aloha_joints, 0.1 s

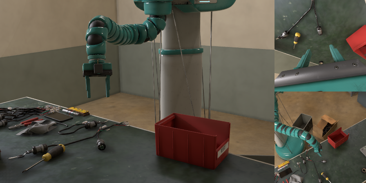R joints 71 31 -27 4 8 -30 -25, 750 -508 213, 33 0 -94, -15 99 -5, 62. Torso joints 630. Camera 2008 -444 548, -96 7 -25, 8 100 -3
[1.238, 0.544, -0.466, 0.073, 0.147, -0.523, -0.436, 0.56, 0.630]

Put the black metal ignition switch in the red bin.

[1.236, 0.547, -0.464, 0.073, 0.153, -0.525, -0.435, 0.56, 0.602]
